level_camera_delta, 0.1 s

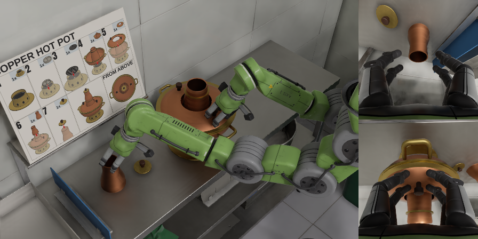R 126 1039 1047, -27 92 28, -73 0 -68, 33, tips 18 -24 147, 18 24 146, -18 25 146, -18 -25 146. L -201 1083 912, -38 90 19, -45 0 -89, 70, tips 19 43 146, 18 -43 147, -18 -43 146, -18 42 146. Base. Camera 1234, 0 71 70, 100 0 0

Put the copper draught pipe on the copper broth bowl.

R507480495500500500501t500500500i500500501m500500500r500500500 L491522504499499500496t500497500i500503500m500503500r500497500 B500500500
